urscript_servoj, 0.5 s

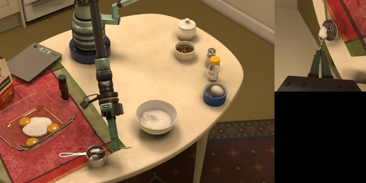R joints -20 45 98 -14 -70, 584 210 85, 73 26 -63, -68 13 -72, 6. Camera 1506 404 1190, -73 -10 -68, -13 99 -1
servoj([-0.3454, 0.7881, 1.7103, -0.2415, -1.2132])
rq_move(237)

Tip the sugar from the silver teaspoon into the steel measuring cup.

servoj([-0.3359, 0.8590, 1.8462, -0.7671, -1.0391])
rq_move(254)
